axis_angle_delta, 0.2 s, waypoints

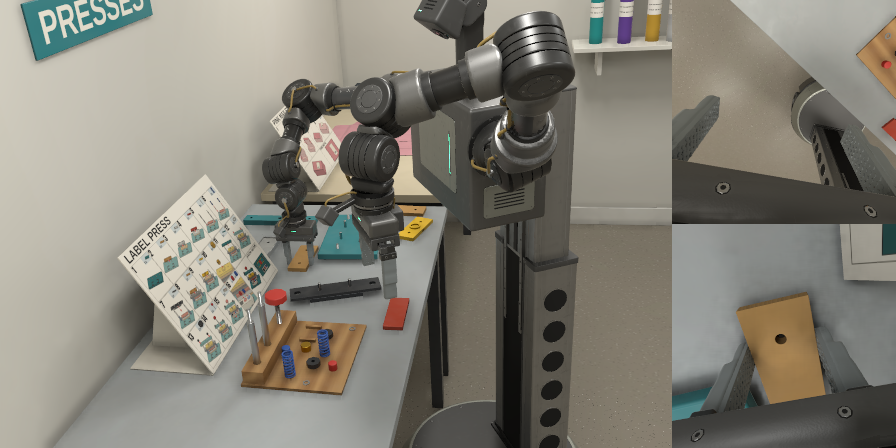R 418 -370 795, 0 0 -100, 88 -47 0, 55. L 413 434 1168, 0 0 -100, 0 -100 0, 110. Base. Camera 695 1442 1759, -19 -88 -43, -96 25 -9

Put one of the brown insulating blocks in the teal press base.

right position: 0.0 0.0 0.0; rotation: -0.73 -0.68 0.01 0.7; gripper: 4.4
left position: 0.0 0.0 0.0
base: 0.0 0.0 0.0
